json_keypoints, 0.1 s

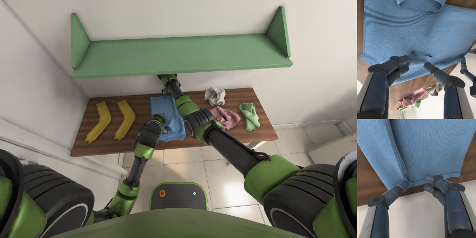R 717 66 832, 16 27 -95, -15 96 25, 30, tips 0 -24 145, 12 23 147, -12 22 147. L 484 76 849, 42 -25 -87, 91 12 40, 29, tips 0 24 145, 12 -23 147, -12 -22 147. Base. Camera 102 1 1531, 52 0 -85, 0 -100 0
{"right": {"points": [698.1, 33.5, 946.0, 720.7, 42.3, 825.9, 713.1, 89.8, 838.3], "thumb": [0.0, -24.1, 145.3], "index": [11.5, 22.8, 146.6], "middle": [-11.5, 22.5, 146.8]}, "left": {"points": [433.7, 105.9, 953.8, 506.5, 79.2, 858.9, 461.9, 73.4, 839.1], "thumb": [0.0, 23.8, 145.3], "index": [11.5, -22.5, 146.5], "middle": [-11.5, -22.5, 146.6]}, "base": [0.0, 0.0, 0.000]}

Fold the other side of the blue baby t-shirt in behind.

{"right": {"points": [687.2, 31.1, 952.4, 715.5, 43.0, 833.7, 705.5, 89.8, 846.4], "thumb": [0.0, -24.7, 145.2], "index": [11.5, 23.2, 146.7], "middle": [-11.5, 23.0, 146.7]}, "left": {"points": [437.2, 108.0, 966.1, 505.7, 86.0, 866.9, 460.6, 80.7, 849.0], "thumb": [0.0, 23.9, 145.2], "index": [11.5, -23.1, 146.7], "middle": [-11.5, -22.4, 146.7]}}
